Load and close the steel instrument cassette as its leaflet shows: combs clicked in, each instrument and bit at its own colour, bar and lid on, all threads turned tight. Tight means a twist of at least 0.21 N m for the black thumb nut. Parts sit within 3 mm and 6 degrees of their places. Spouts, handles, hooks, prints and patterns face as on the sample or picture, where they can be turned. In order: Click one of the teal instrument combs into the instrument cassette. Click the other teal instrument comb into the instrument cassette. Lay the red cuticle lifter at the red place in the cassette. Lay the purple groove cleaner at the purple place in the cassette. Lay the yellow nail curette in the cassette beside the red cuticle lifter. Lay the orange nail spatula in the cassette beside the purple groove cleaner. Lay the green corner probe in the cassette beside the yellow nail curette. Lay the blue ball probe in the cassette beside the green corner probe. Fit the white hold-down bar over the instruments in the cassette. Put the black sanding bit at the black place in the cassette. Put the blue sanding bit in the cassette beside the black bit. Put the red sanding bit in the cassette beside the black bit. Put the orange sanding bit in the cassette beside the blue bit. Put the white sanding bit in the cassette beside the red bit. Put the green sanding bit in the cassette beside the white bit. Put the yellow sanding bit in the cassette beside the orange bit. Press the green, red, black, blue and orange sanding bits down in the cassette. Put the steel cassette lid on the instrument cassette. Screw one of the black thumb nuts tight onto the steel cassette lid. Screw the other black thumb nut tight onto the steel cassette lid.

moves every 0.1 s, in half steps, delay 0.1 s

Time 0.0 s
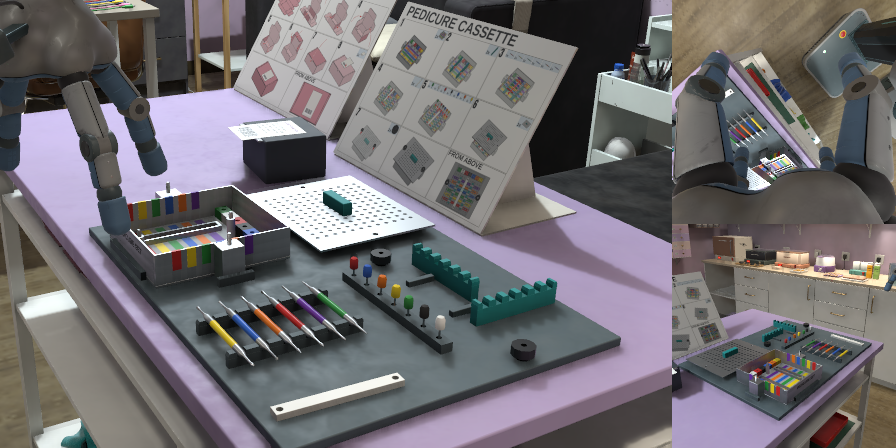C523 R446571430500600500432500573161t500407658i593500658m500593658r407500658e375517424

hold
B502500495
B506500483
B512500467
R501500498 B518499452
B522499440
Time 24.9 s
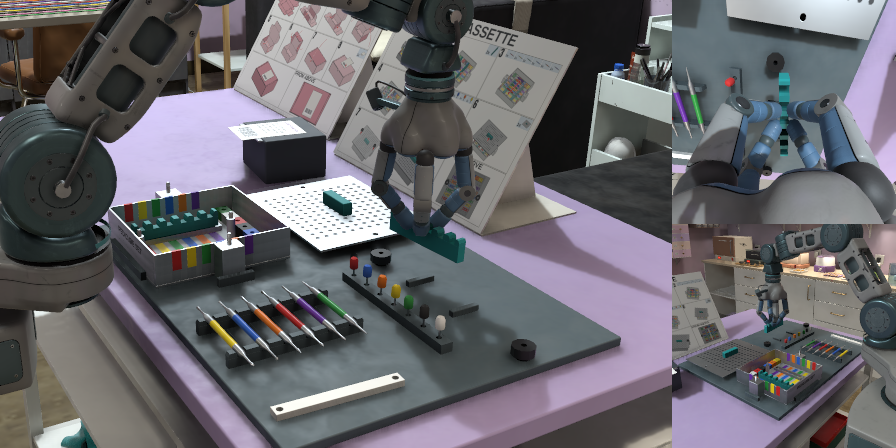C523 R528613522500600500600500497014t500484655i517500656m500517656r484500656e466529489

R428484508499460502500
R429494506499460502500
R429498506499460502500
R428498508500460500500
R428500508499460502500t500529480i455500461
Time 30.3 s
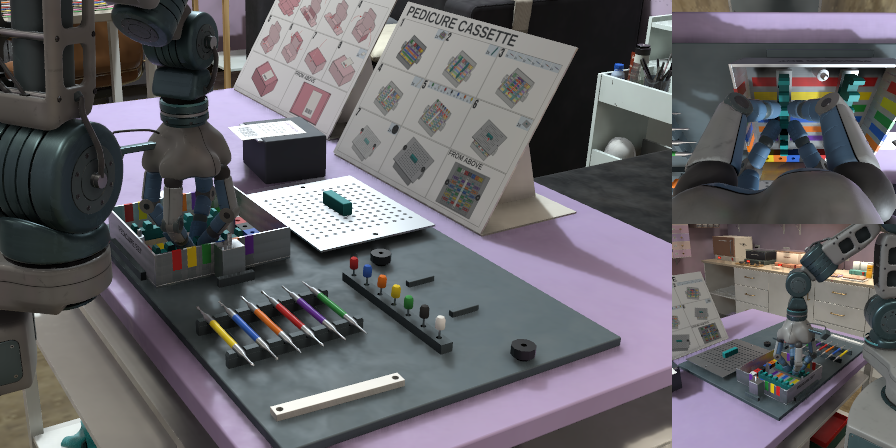C523 R458627529501600501524499597020t500481656i520500656m500519656r481500656e435517476

R500500500t500499499
Rt500499499
Rm500501500
R500492500
R500482500
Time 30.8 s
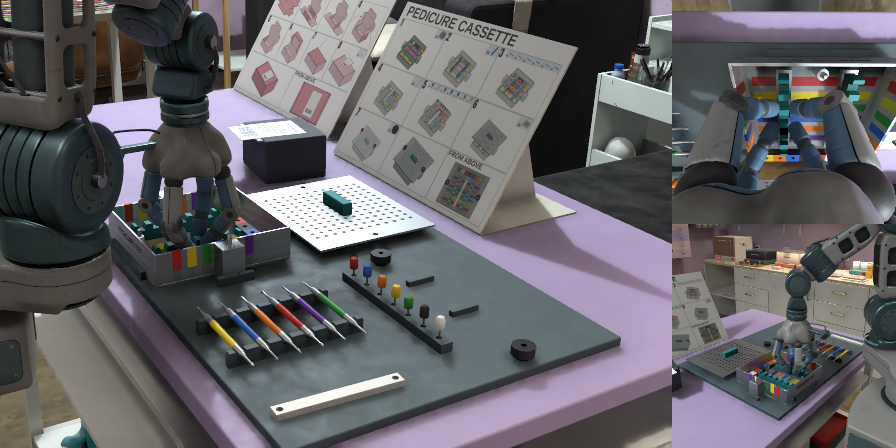C523 R458626529501600501524499597024t500478655i521500656m500522656r478500656e434517476

R502466497500498500500
R505450491500492500500t500499501i502500501m500502501r498500501
R513446482500482500500t500499503i499500502m500499502r501500502
R522458471500472500500i499500502
R531474465500464500500t500502501i497500501m500497501r503500501
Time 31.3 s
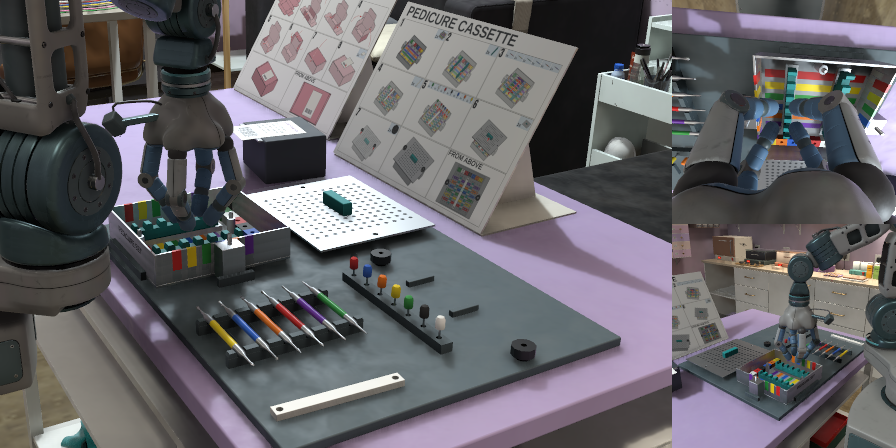C523 R460615525501600501512499599026t500477657i521500657m500522657r478500657e431517467

R533486461499460502500t500503499i496500498m500496498r504500498
R530492462497460501500t500513494i481500490m500481490r519500490
R530494462498460499500t500504498i493500497m500493497r507500497
R530496462500460500500t500509496i485500493m500485493r515500493
R530498462500460500500t500513492i479500486m500478486r521500486
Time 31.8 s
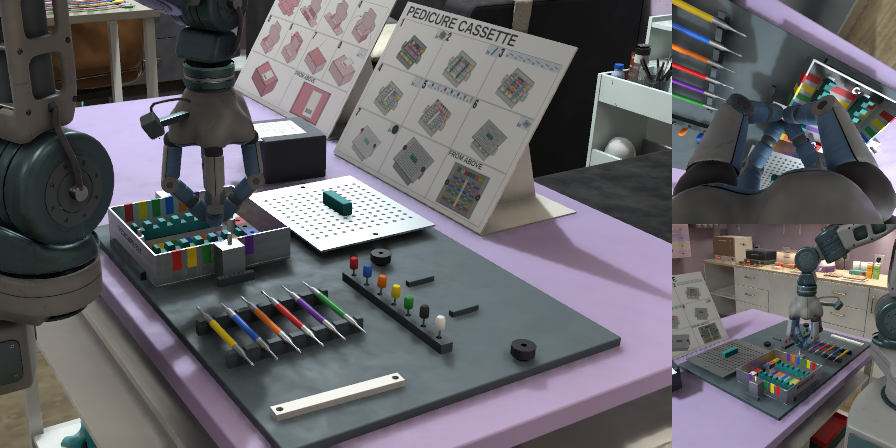C523 R469612514499600501472499596005t500487653i509500653m500511653r490500653e429517462

R532500463498460499500t500497501i502500501m500502501r498500501
R532500463498460499500t500493504i510500505m500509504r490500505
R530500462500460500500i511500505m500509504r490500505
R531500460500460500500t500496503
R533500461499460497500t500499501i503500501m500502501
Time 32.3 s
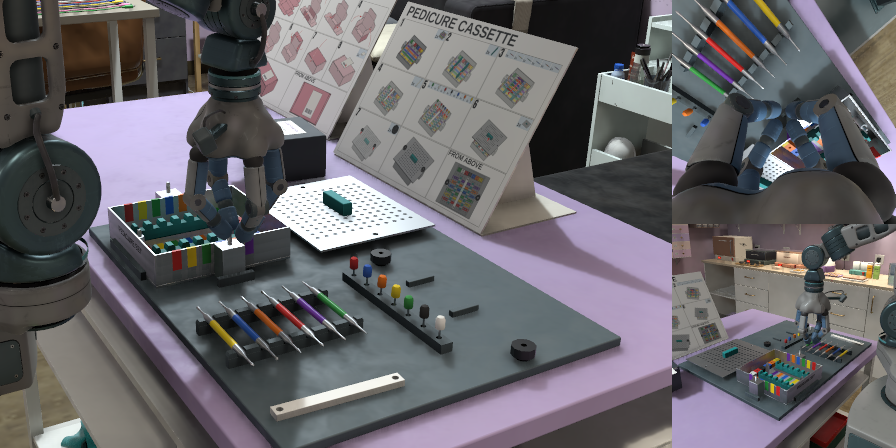C523 R477612505499600501442499581019t500481657i519500657m500519657r482500657e429517460

R532502463499460497500
R530506462500460500500
R530508462500460500500
R530512462498460499500
R530518462498460499500
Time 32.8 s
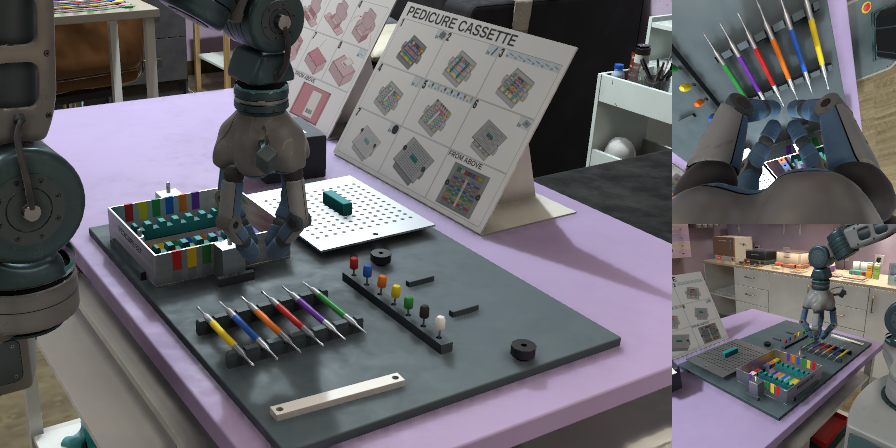C523 R485614495500600500416499555019t500481657i519500657m500519657r481500657e431517459

R530526462500462500500
R531532465501464498500
R525534471499468497500
R517530480499476497500
R508522486500486500500
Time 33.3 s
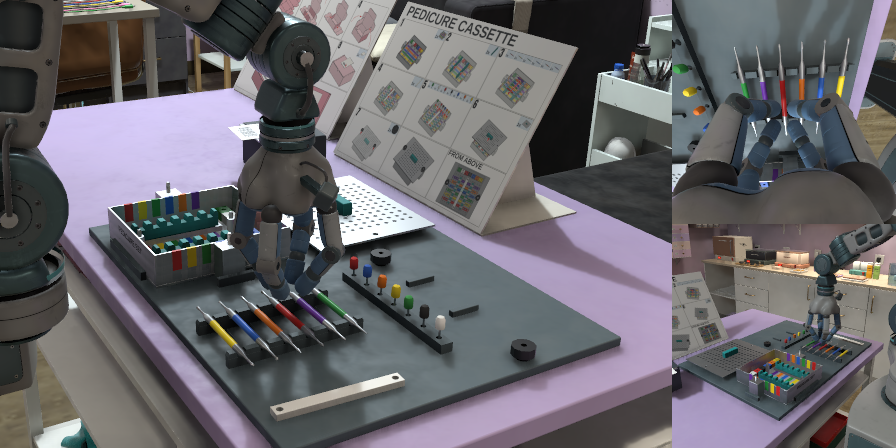C523 R492622487500600500404500527019t500481657i519500657m500519657r481500657e437518459

R505514491500494500500
R502508497
hold
R500500500
hold
hold
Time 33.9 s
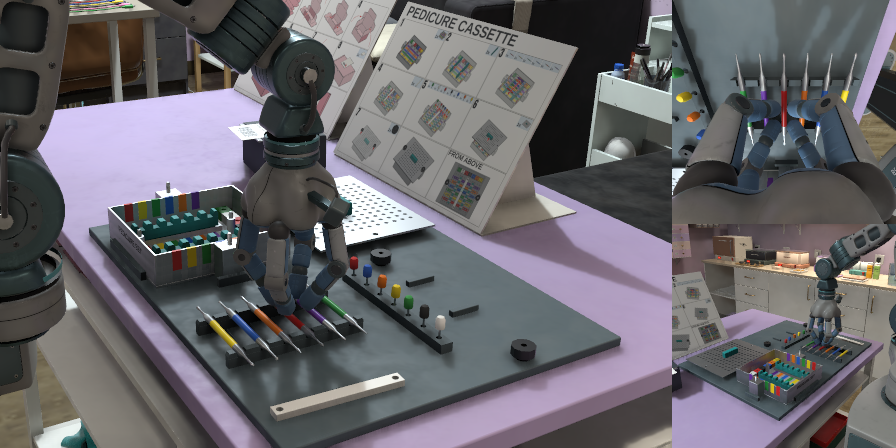C523 R492624486500600500403500525019t500481657i519500657m500519657r481500657e439519459

R500508500500498500500
R498518499
R498522499
R500522500
R500516500
R499512502
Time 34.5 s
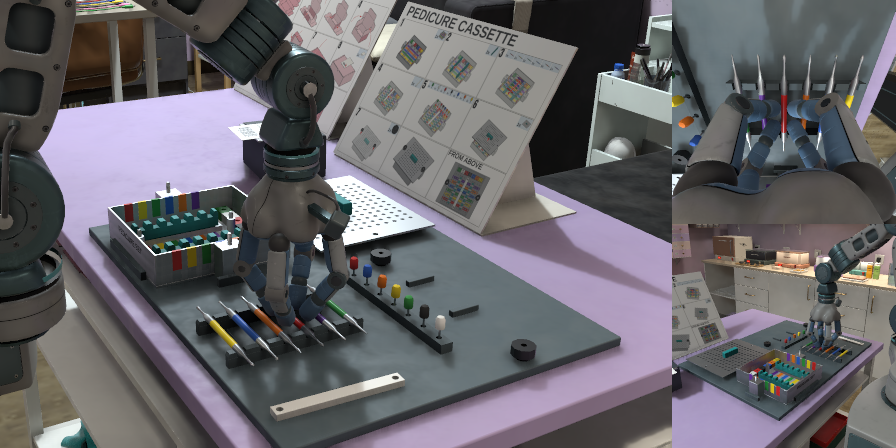C523 R492629485500600500403500524019t500481657i519500657m500519657r481500657e441520460

hold
hold
hold
Rt500505500i496500500m500496500r505500500
hold
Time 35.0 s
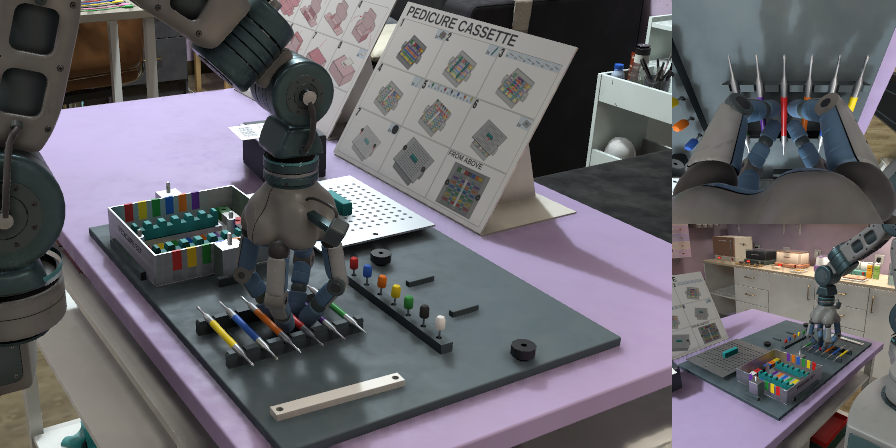C523 R492630486500600500403500524018t500482657i519500657m500518657r482500657e441520461

Rt500505500i496500500r505500500
Rt500504497i493500496m500493496r507500496
Rt500513492i479500487m500479488r521500487
Rt500521486i467500477m500468478r532500477
Rt500522486i467500476m500467476r533500475
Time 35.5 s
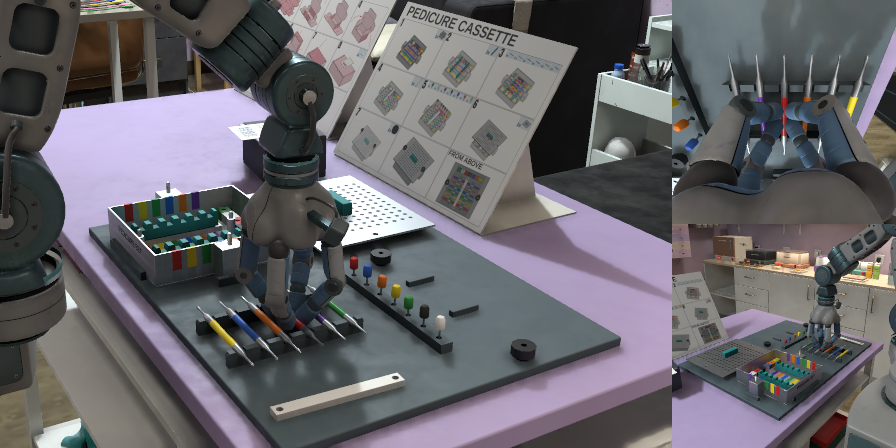C523 R492629486500600500403500524003t500490654i511500654m500511654r490500654e441520460

Rt500516490i474500482m500474482r527500481
Ri473500481m500473481r527500480
Rt500517489i472500480m500473480r528500479
Ri472500479m500472479
R501502498
R500494500
R497482501
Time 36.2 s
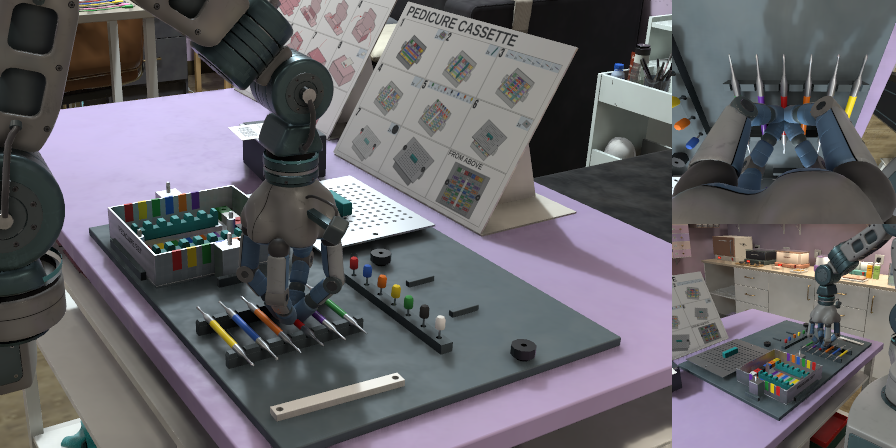C523 R492629486500600500403500524002t500490654i511500654m500511654r490500654e441519460

R488460512498500503500
R478446524496500507500
R459448545490500513500
R440460564487500518500
R430476577487500522500
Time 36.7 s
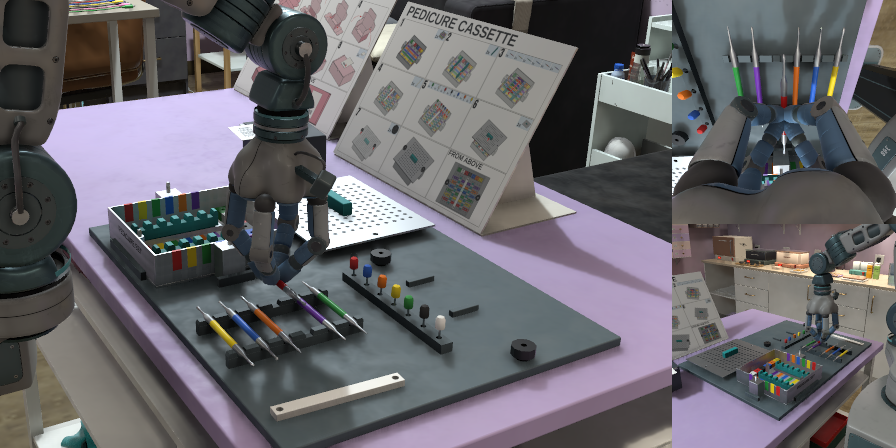C523 R484617494492600494403494524002t500490654i511500654m500511654r490500654e436518462

R427490580486500524500
R424498580486500524500
R424502580486500524500
R424502580487502525500
R427504580487502525500
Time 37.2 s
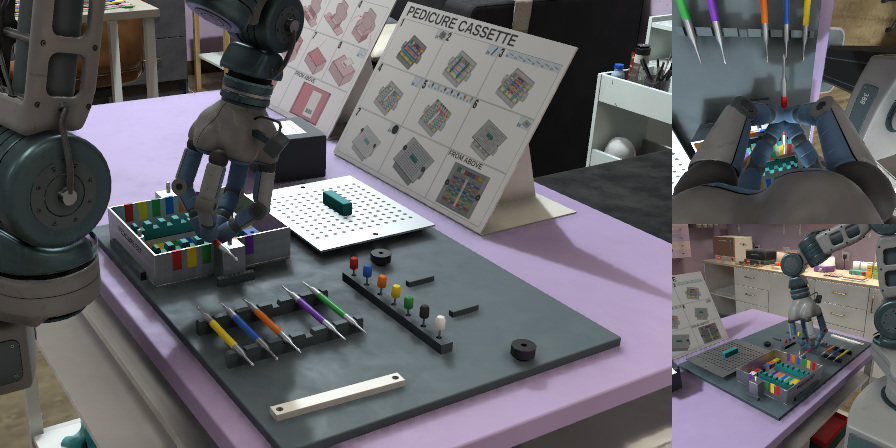C523 R463616515472594482406478526002t500490654i511500654m500511654r490500654e442519478

R430508574488500523500
R436514569489500522500e536518580
R445520556491500518500
R458524543493500515500
R473524530497502510500
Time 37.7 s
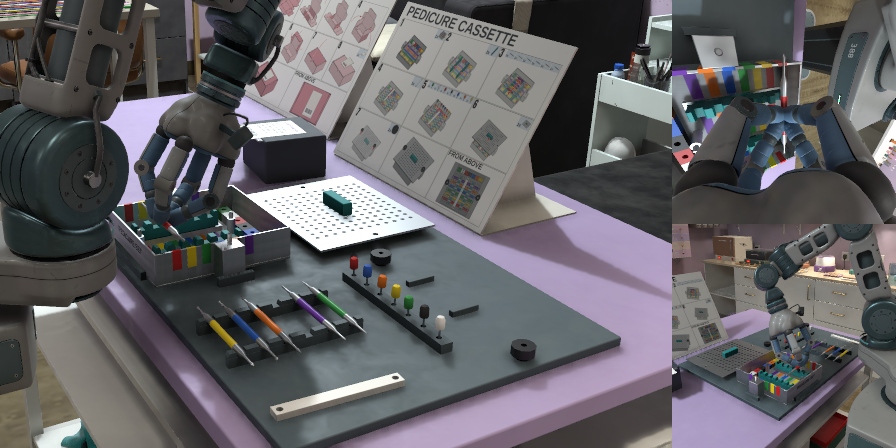C523 R448619530458586473411465529002t500490654i511500654m500511654r490500654e449523497

R484520519499502506500
R491514507
R495508504
hold
R500502500
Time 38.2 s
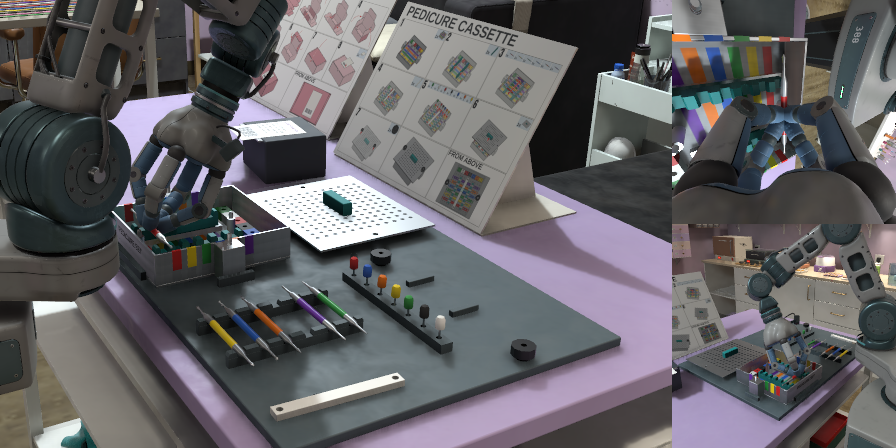C523 R445623533455585472412463530002t500490654i511500654m500511654r490500654e451524502

hold
R500500500
hold
R500504500
R500510500500502500500
R500514500
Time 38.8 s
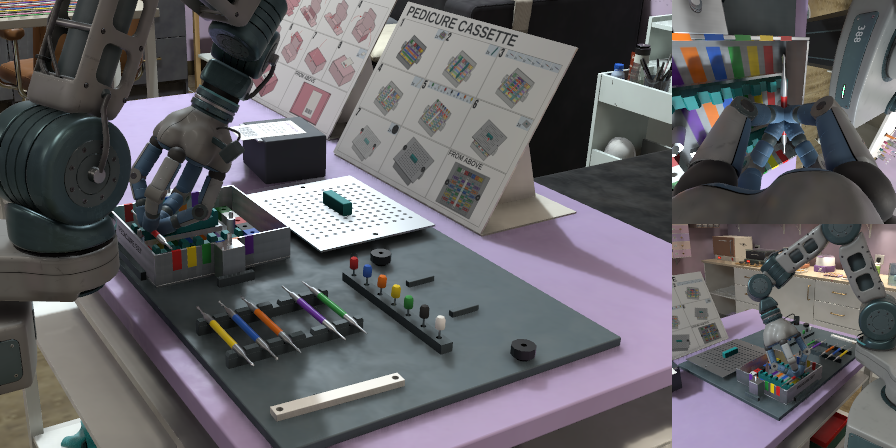C523 R445624533455585473412463530002t500490654i511500654m500511654r490500654e451525502

R500512500
R500508500t500515490i475500482m500475482r526500481
Rt500506496i487500492m500487492r513500492
Rt500495502i503500501m500503501r497500501
Rt500491503i508500503m500508503r491500503
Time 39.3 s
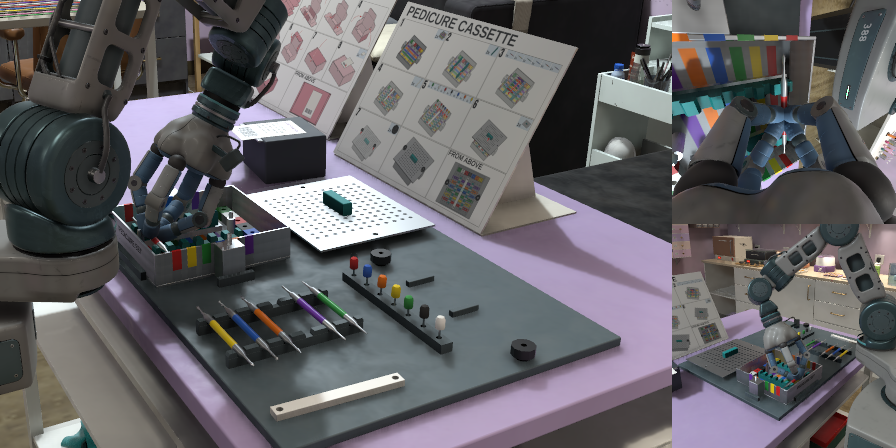C523 R445626533455585473412463531004t500488654i511500654m500511654r489500655e452525502

Rt500491504i510500504m500509504r490500504
Ri507500503m500508503r491500503
Rt500499501i503500501m500503501r497500501
R500498500
R503490502m500499500
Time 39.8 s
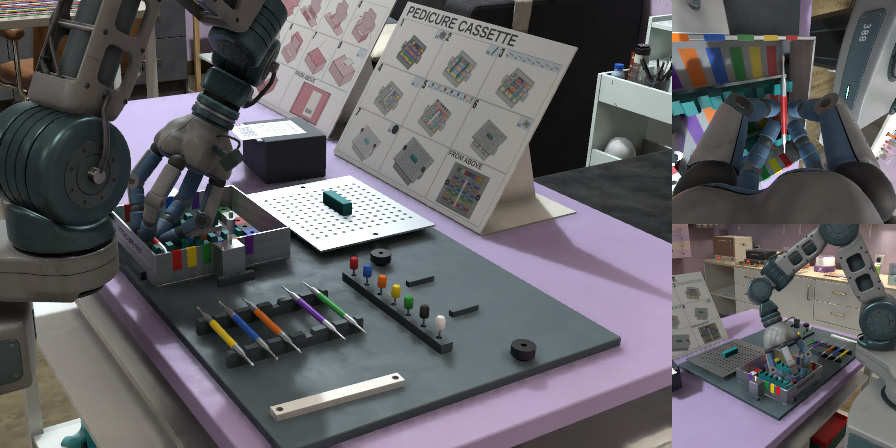C523 R445625533455585473412463531021t500480658i520500657m500520658r480500658e452525502

R511478502r501500500
R519460495501500498500
R527446481503500495500
R547448461507500488500
R566462441510500483500
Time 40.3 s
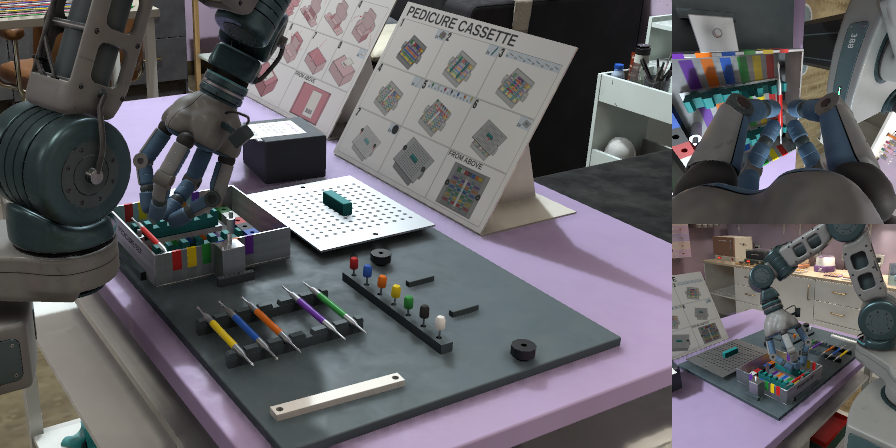C523 R452615530459588476411466530020t500481658i520500657m500519658r481500658e449522494

R578480428512500479500
R583492424512498477500
R583496424513498475500
R583498424513498475500
R586502423513498475500
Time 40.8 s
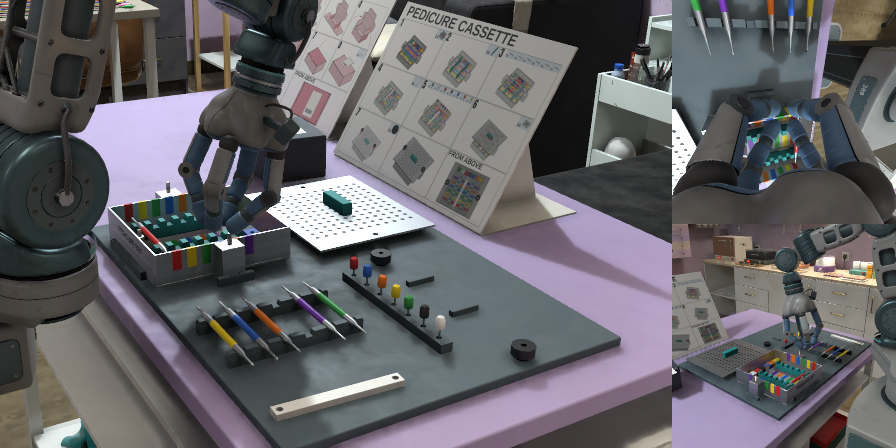C523 R474612510477596487405481526020t500481658i520500657m500519658r481500658e443519473

R586504423513500475500
R581514427512500477500
R572526434512498479500
R559538449510498483500
R543542463507500485500
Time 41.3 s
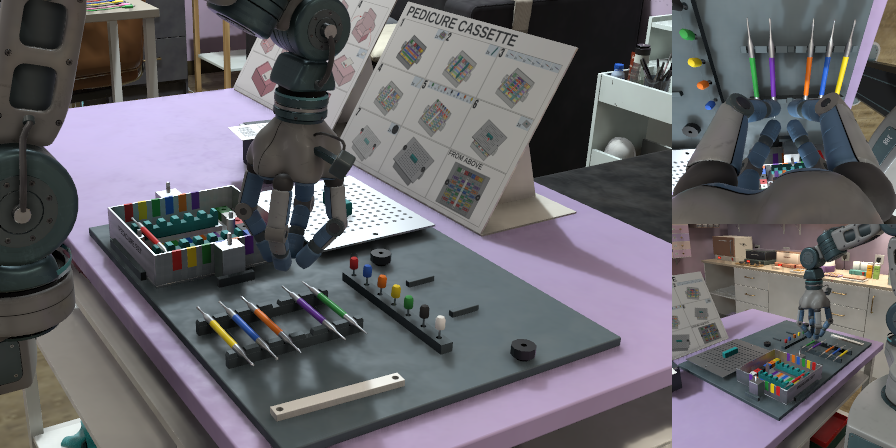C523 R494617493495600498403495524020t500481658i520500657m500519658r481500658e441519463

R526536476503500490500
R515528486501500494500
R510518492502500497500
R505512496
hold
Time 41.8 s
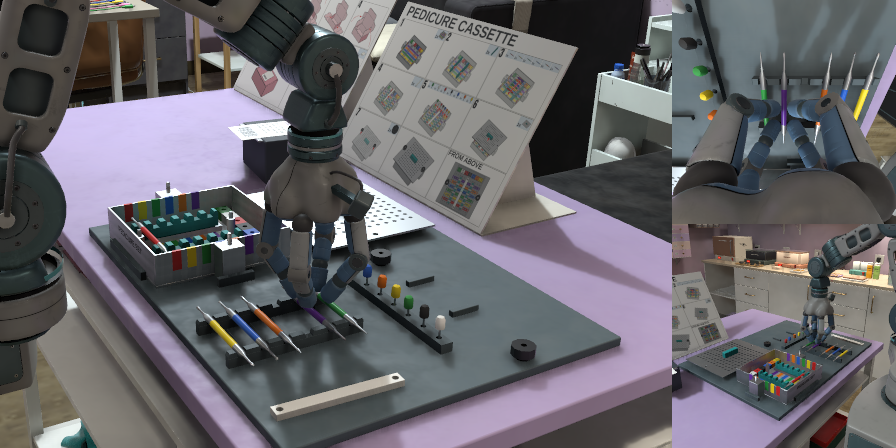C523 R498624489500600500403500524020t500481658i520500657m500519658r481500658e444520462

hold
hold
R499508502
R499516502
R497522501
R498520499
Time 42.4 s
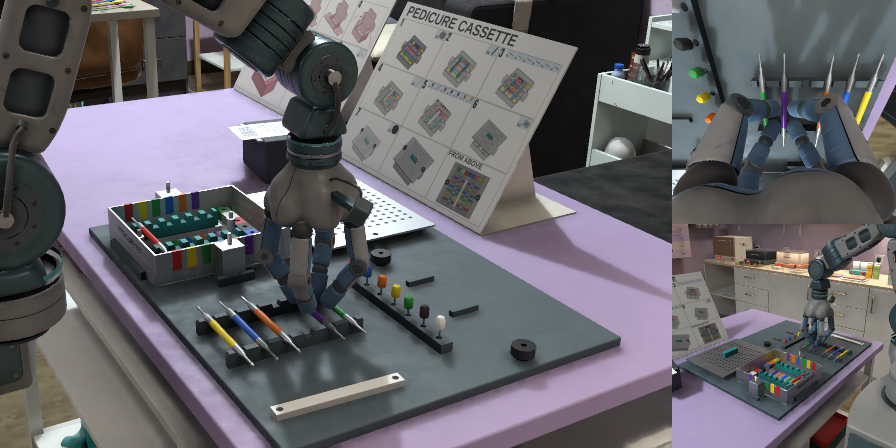C523 R498626489500600500403500524020t500481658i520500657m500519658r481500658e445521463

R500516500
R502510501
hold
hold
Rt500506500i495500500m500495500r506500500
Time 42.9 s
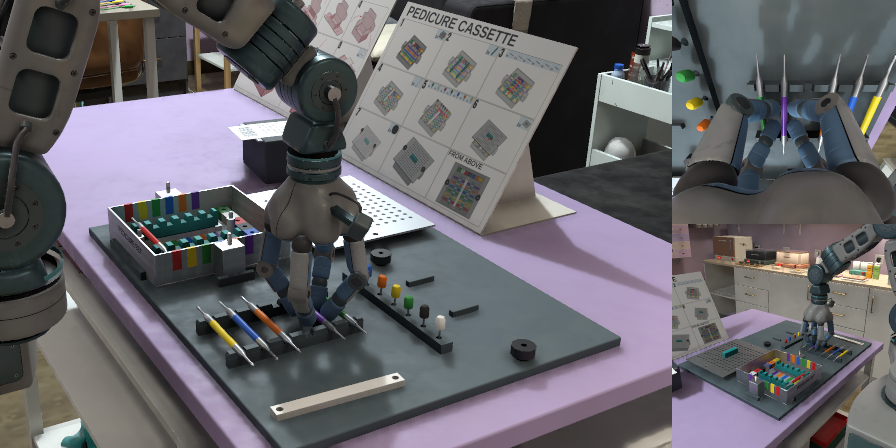C523 R498629489500600500403500524020t500481658i520500657m500519658r481500658e446521463

hold
Rt500506500i495500500m500494500r506500500
Rt500505497i492500496m500491495r508500495
Rt500514491i478500487m500477486r522500486
Rt500522484i467500476m500466475r533500475
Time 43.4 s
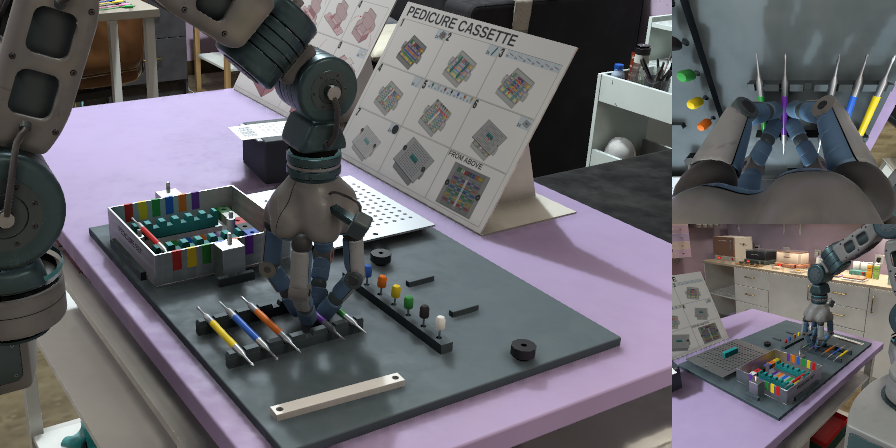C523 R498629489500600500403500524009t500487657i515500657m500515657r486500657e446521463

Rt500522485i467500475m500466474r533500475
R500506500t500517489i474500481m500473480r527500480
Rt500518488i473500480m500472479r528500479
Ri472500479m500471478r529500478
Rt500519488
hold
R500500500
R500490500
R496472507501500498500
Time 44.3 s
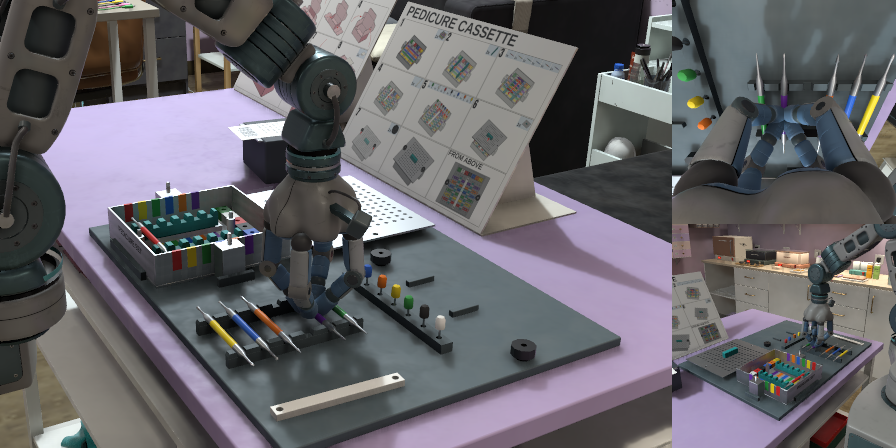C523 R498629489500600500403500524002t500490655i511500654m500510655r490500655e446521463

R489452519503500495500
R475446538506500490500
R461452561509500485500
R448466579511500481500
R443482587512500479500
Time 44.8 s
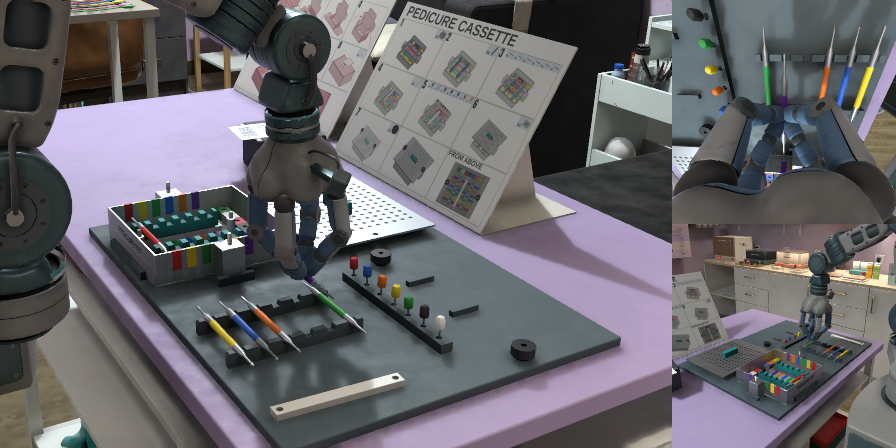C523 R492617499509599505403508524002t500490655i511500654m500510655r490500655e433517459

R441494591515500479500
R441500591515500479500
R440502588513500478500
R442502589513500478500
R443504587512500479500e508500530
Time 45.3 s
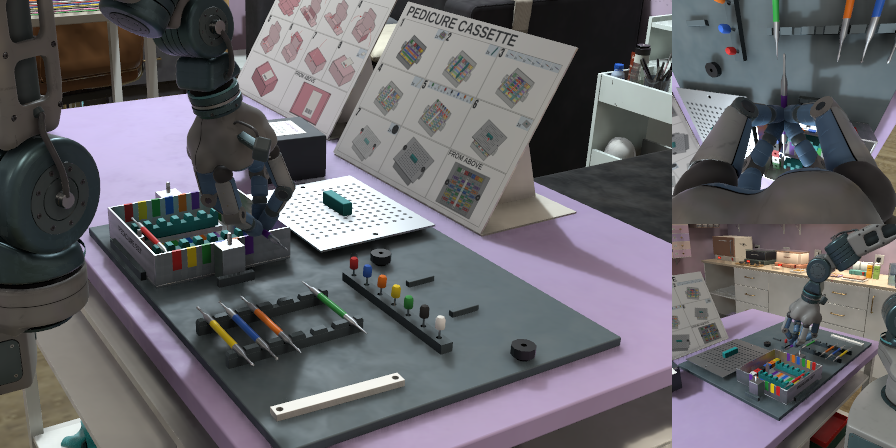C523 R476616526531593519407526527002t500490655i511500654m500510655r490500655e429517459

R447510580511500481500e503502549
R453516567512500484500
R464520556510498487500
R475524538506498490500
R484520523504500493500
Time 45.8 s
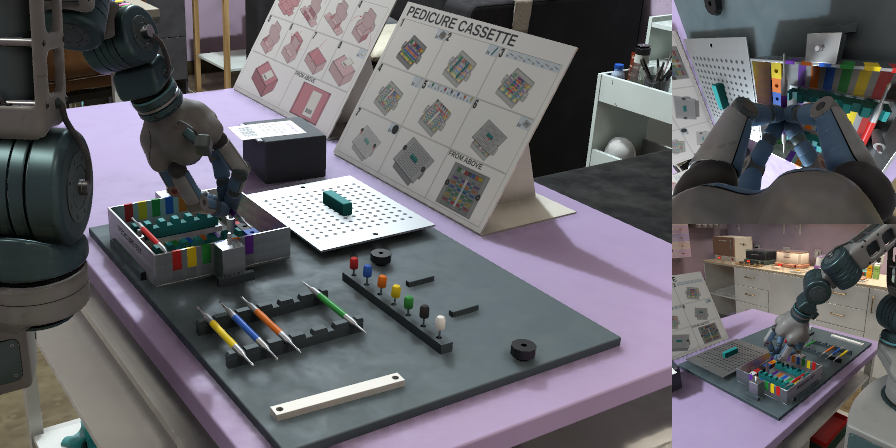C523 R466619542543587526411535529002t500490655i511500654m500510655r490500655e429518472

R492516514502500497500
R496512507
R496506502
hold
R500500500
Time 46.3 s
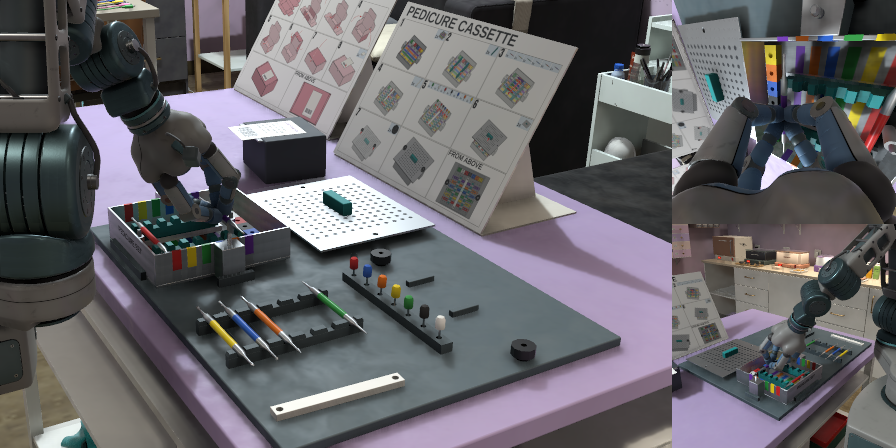C523 R464623544545585527412537529002t500490655i511500654m500510655r490500655e429518476

hold
hold
R500508500
R499514502501498498500
R499514502
R500510500t500518488
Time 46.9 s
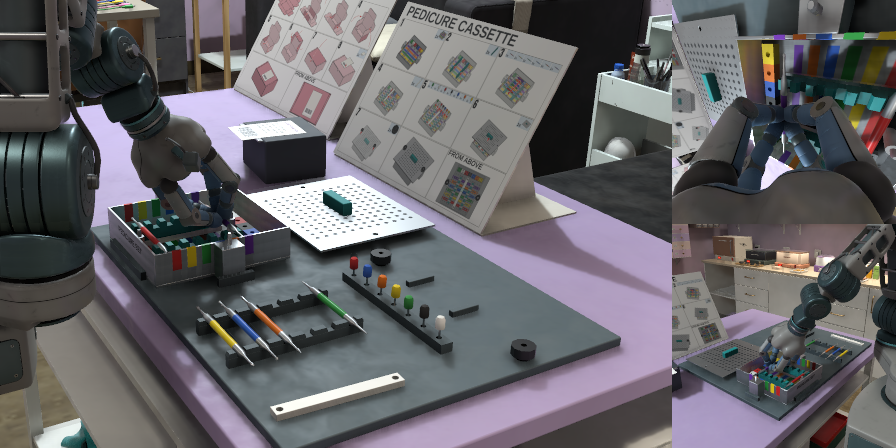C523 R464625545545585528412538529002t500490655i511500654m500510655r490500655e429519478

R500506500t500512492i480500486m500479485r521500485
R500502500t500501499i495500497m500495497r505500497
Rt500492502i507500502m500507502r493500502
Rt500491503i509500503m500509503r491500503
Rm500509503r490500503
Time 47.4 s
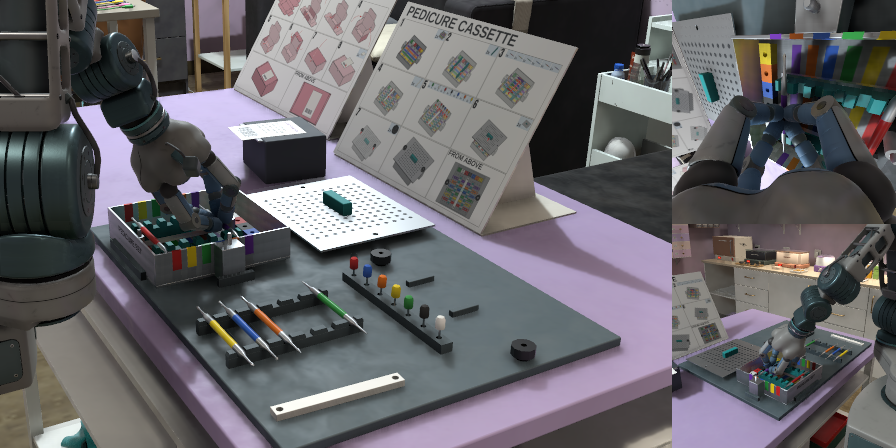C523 R464625545545585528412538529013t500483656i515500656m500515656r485500656e429519479

Rr494500502
Ri501500501m500502501r498500501
Rr501500500
hold
Rm500499500
Rm500499499
R498496499
R495486497
R493470491499506502500
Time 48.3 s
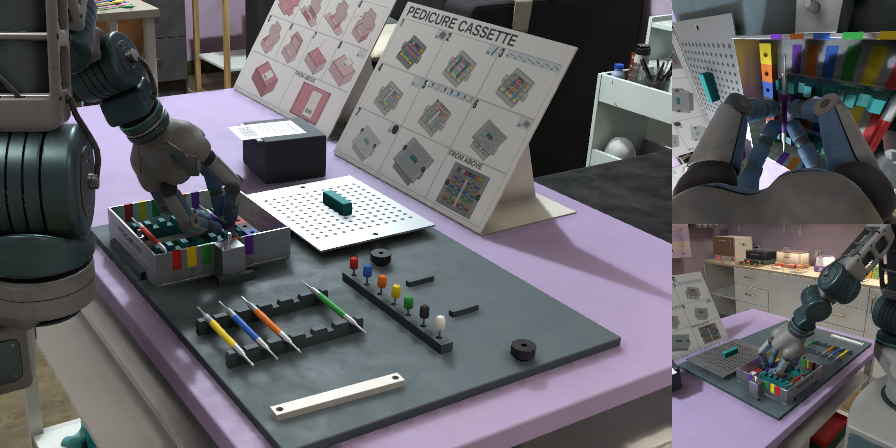C523 R463624544545585528412538529019t500480657i519500658m500519657r481500658e428519477

R496456484498516503500m500501500
R499456478500526504500
R502468473500534507500
R505478473500538507500
R508486472500538507500
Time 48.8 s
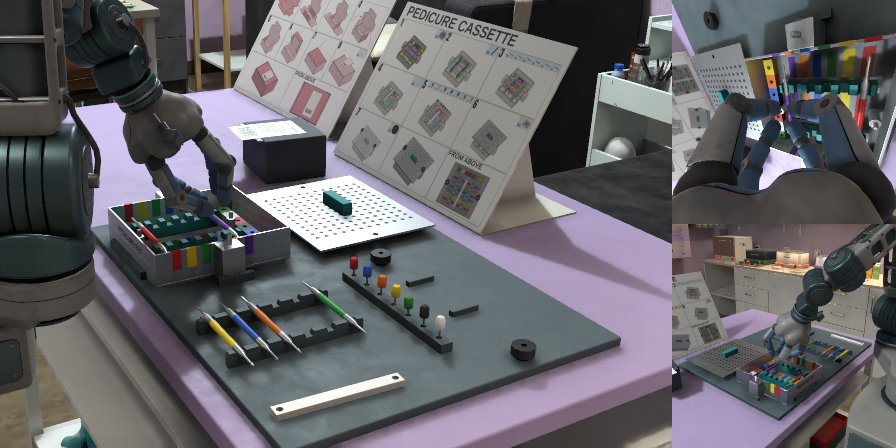C523 R463615538546587517420533549020t500480657i519500658m500519657r481500658e429517471

R507490474501538505500
R508492472501538505500
R505494473500538507500
R505496473500538507500
R505496475502538508500
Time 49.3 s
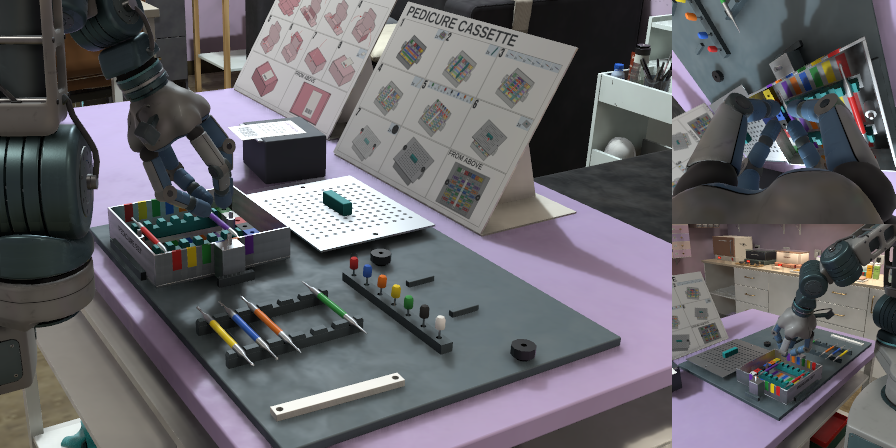C523 R465613530544590502440528575020t500480657i519500658m500519657r481500658e429517471

R507498474503538507500
R507498474501538505500
R507498474500538507500
R507498474502538508500
R505500473503538507500
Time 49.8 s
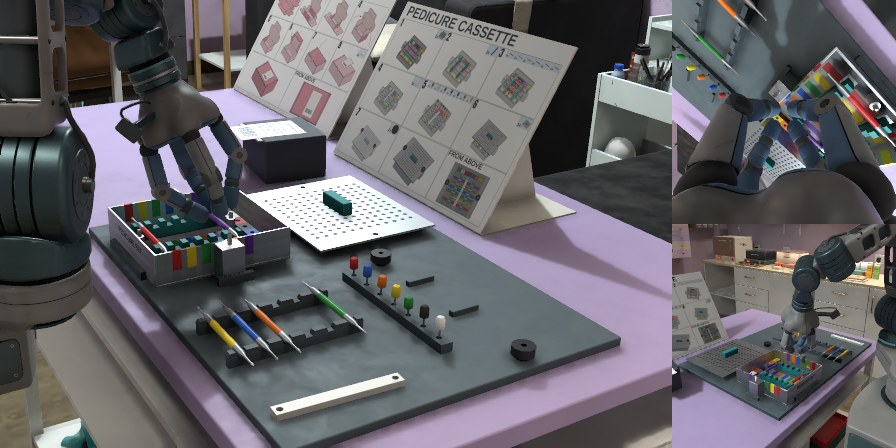C523 R466612523537592490468523592020t500480657i519500658m500519657r481500658e429518471

R505500473503538507500
R507500474502536508500
R508500472502538508500
R508500472500538507500
R508500472501538505500
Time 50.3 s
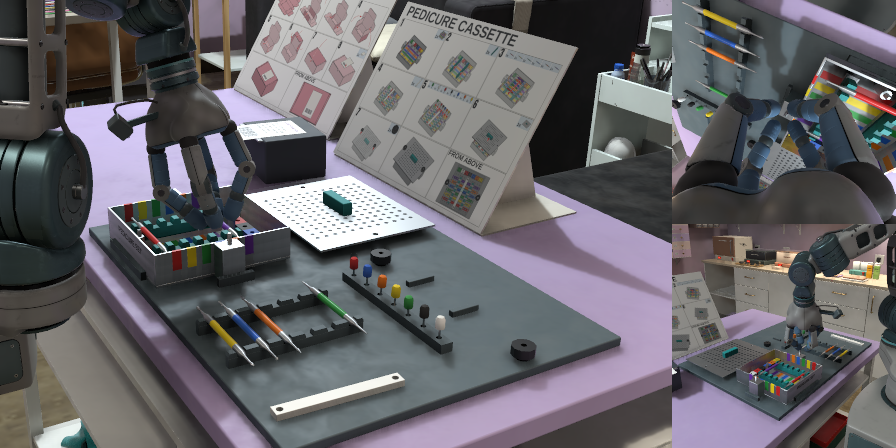C523 R467612515525595480500520598020t500480657i519500658m500519657r481500658e430518470

R508500472503536507500
R507500469503538507500
R507500469504538505500
R506500471505538503500e492506481
R505498468506538501500
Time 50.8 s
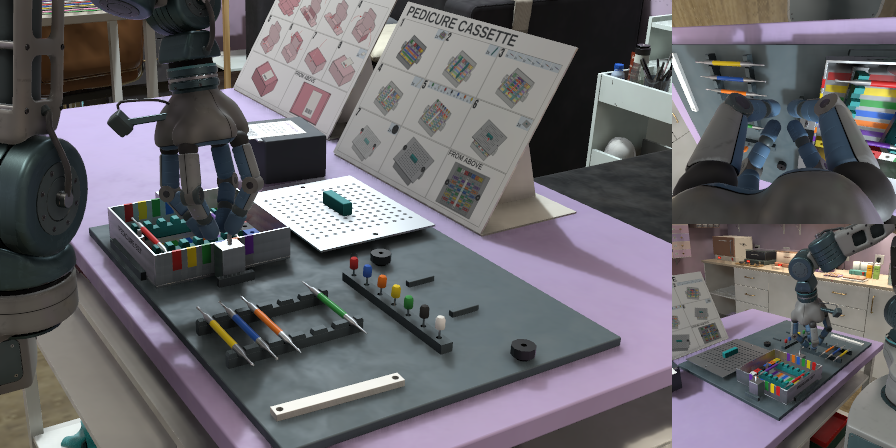C523 R469613508513596477533518593020t500480657i519500658m500519657r481500658e430518467

R505498468507538500500
R508500472507536500500
R506500471507536500500
R504500470507538500500
R506500471507538500500
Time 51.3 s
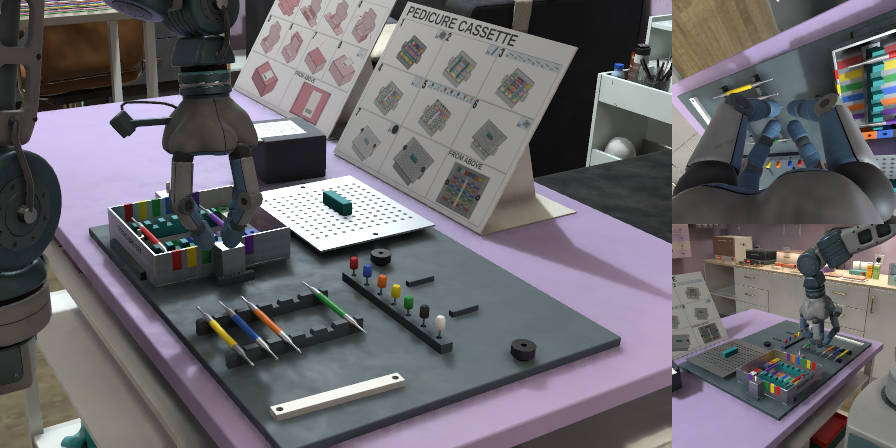C523 R470612500506598480563512577020t500480657i519500658m500519657r481500658e428518460

R508500472507538500500
R506500471507538500500
R506502471508538498500
R506502471508538498500
R506502471507538500500
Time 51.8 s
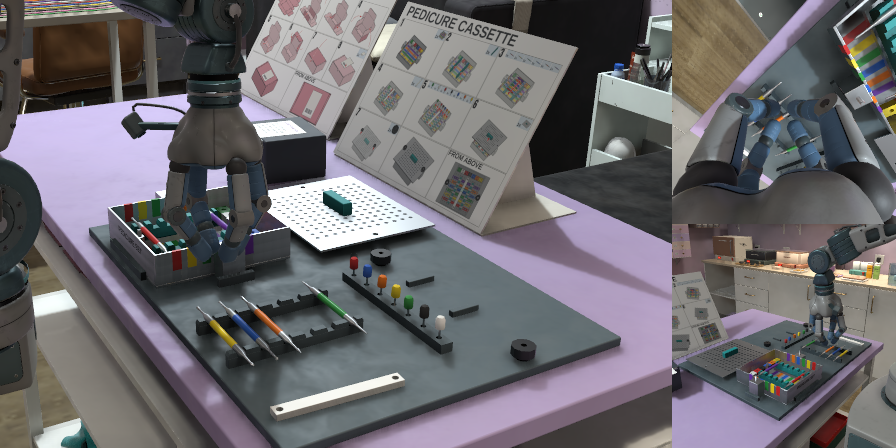C523 R471613492501599486586506551020t500480657i519500658m500519657r481500658e426518455

R506504471507538500500
R505508473507536500500
R504508470507536500500
R504510470508538498500
R504512470507538497500
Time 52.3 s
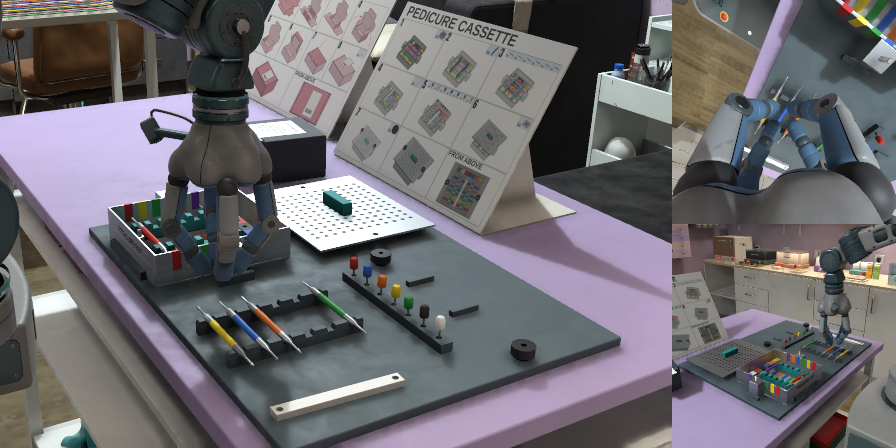C523 R473615485498600492598503519020t500480657i519500658m500519657r481500658e423518450

R504516470507538497500
R506520471507538497500
R507526469507538497500
R505528473505534499500
R504526477504526498500
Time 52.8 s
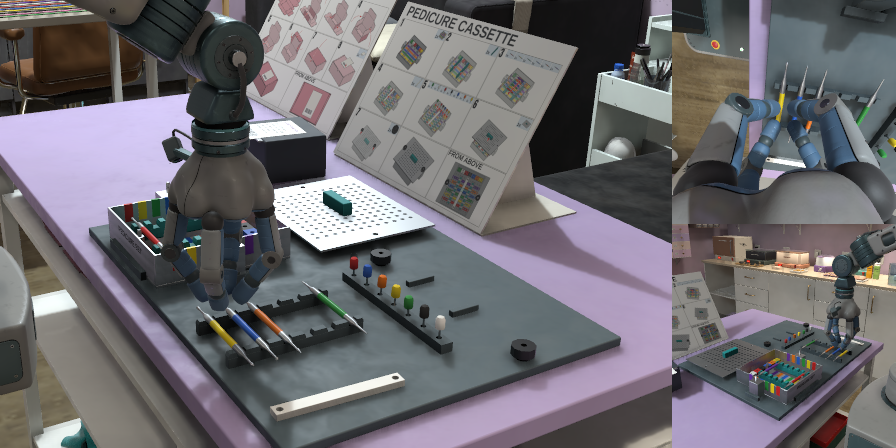C523 R474621477499600498599501485020t500480657i519500658m500519657r481500658e422518447

R502520485504518498500
R501512491501510498500
R500506496500504500500
hold
hold
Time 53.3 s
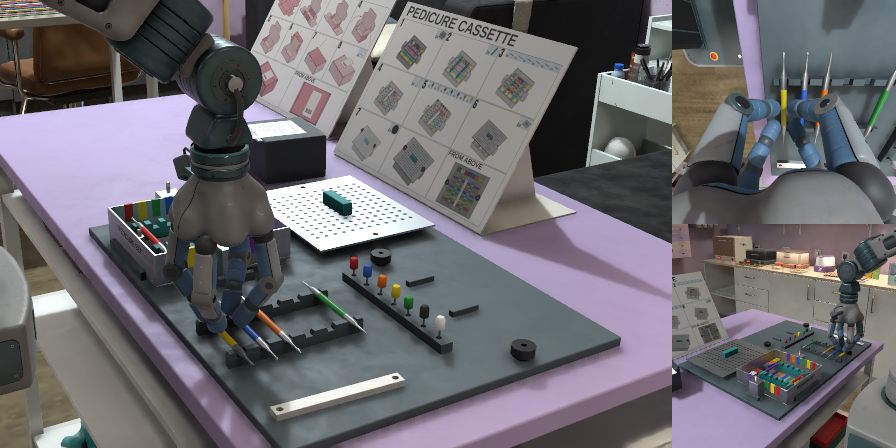C523 R474624475500600500597500476020t500480657i519500658m500519657r481500658e422518446

hold
R499508502
R499518502
R499522502
R500522500
R498516499
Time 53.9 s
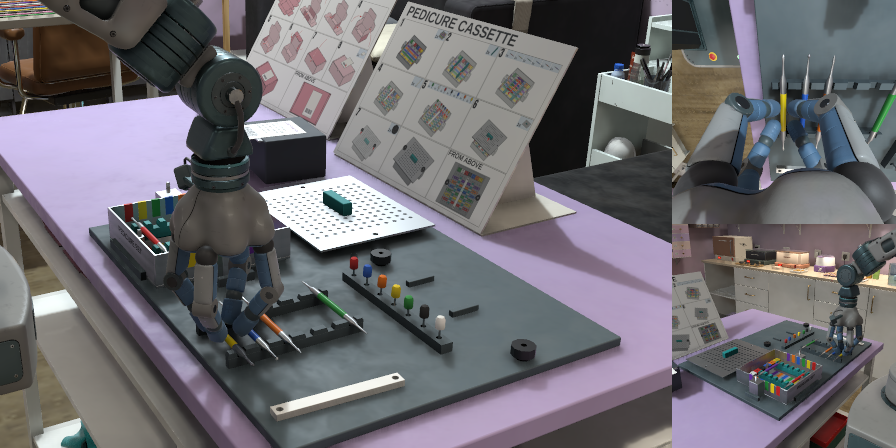C523 R474628475499600500597500476020t500480657i519500658m500519657r481500658e424519448

R500510500
R500504500
hold
hold
Rt500505500i494500500m500496500r505500500
hold
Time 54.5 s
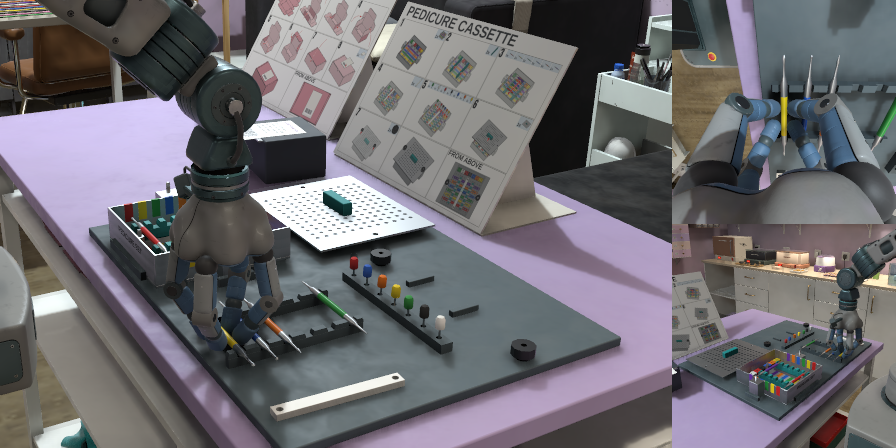C523 R474629475500600500597500476019t500481658i518500658m500519657r482500658e425519448

Rt500505500i494500500m500496501r506500500
Rt500504497i492500496m500495497r507500496
Rt500514492i478500486m500481488r521500487
Rt500521486i466500475m500469478r533500476
Rt500521486i464500473m500469478r534500475
